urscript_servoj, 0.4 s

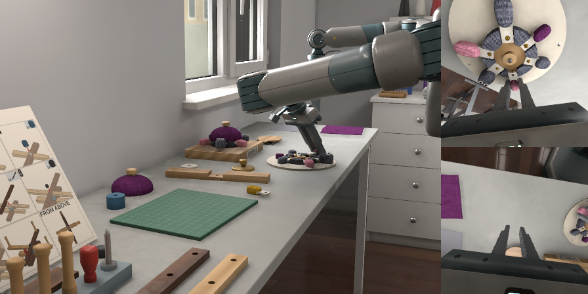R joints 101 55 -104 84 -83 86 -164, 654 -448 931, 0 0 -100, -20 98 0, 27. L joints 76 5 -88 83 -83 65 142, 529 -205 831, -24 -47 -85, 92 -38 -5, 22. Torso joints 653. Base. Camera -184 1384 1195, 56 -80 -20, -82 -57 -1
servoj([1.7669, 0.9651, -1.8136, 1.4673, -1.4551, 1.4995, -2.8608]) # right
rq_move(200) # right
servoj([1.3282, 0.0817, -1.5361, 1.4544, -1.4467, 1.1283, 2.4787]) # left
rq_move(211) # left
set_torso([0.653])
set_base([0.000, 0.000, 0.0000])

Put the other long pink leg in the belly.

servoj([1.7660, 0.9647, -1.8137, 1.4652, -1.4548, 1.4990, -2.8624]) # right
servoj([1.3129, 0.0809, -1.5420, 1.4435, -1.4528, 1.1187, 2.4691]) # left
rq_move(254) # left
set_base([0.000, 0.000, 0.0001])
